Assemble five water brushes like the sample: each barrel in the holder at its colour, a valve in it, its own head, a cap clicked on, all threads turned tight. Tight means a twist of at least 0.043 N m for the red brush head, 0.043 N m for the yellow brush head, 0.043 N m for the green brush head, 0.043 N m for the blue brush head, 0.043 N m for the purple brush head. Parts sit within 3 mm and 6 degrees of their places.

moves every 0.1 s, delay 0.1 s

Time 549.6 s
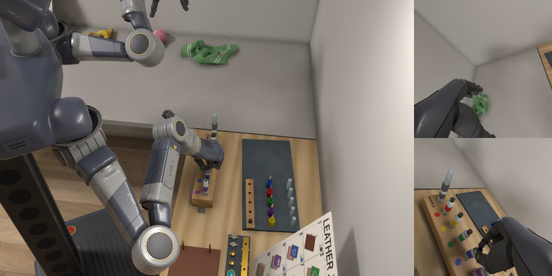C546 R503732443500600500592500539000t515536624i516557625m507545563r490543556l478542551e473698355 L470665555500600500409500459096t515512623i521394624m504394625r487393622l472396602e457658489

hold
hold
R499501500
hold
hold
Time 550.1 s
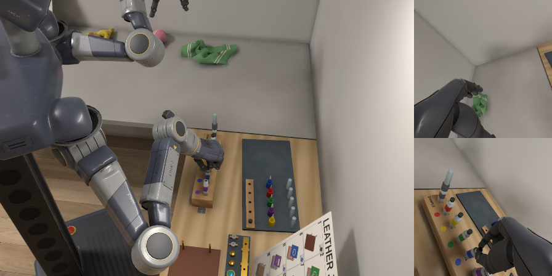C546 R503732443500600500592500539000t515536624i516557625m507545563r490543556l478542551e473698355 L470665555500600500409500459096t515512623i521394624m504394625r487393622l472396602e457658489

R499499500
hold
hold
hold
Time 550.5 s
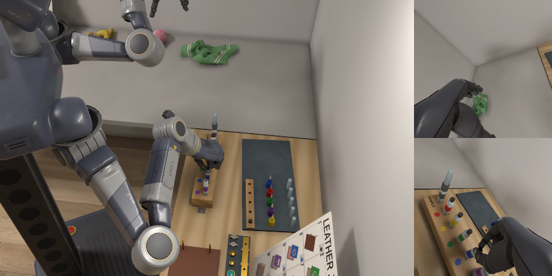C546 R503732442500600500592500539000t515536624i516557625m507545563r490543556l478542551e473698355 L470665555500600500409500459096t515512623i521394624m504394625r487393622l472396602e457658489

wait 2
Rt501506498i501494498
Rt500501500i500499500
Rt500499500i500501500
Rt500497500i500503500
